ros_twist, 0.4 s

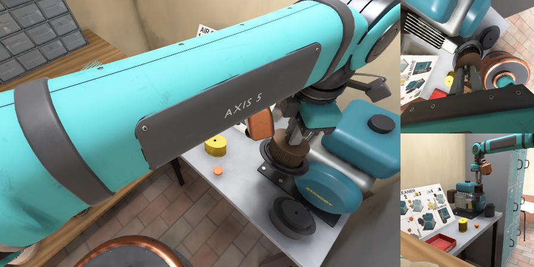R 635 -216 1006, 0 0 -100, -79 -61 0, 14. Camera 336 -225 1363, 44 40 -80, 59 -81 -8

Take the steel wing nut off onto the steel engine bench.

twist: {linear: {x: 0.000, y: 0.001, z: 0.013}, angular: {x: 0.00, y: 0.00, z: 0.00}}
gripper: {position: 0.006}
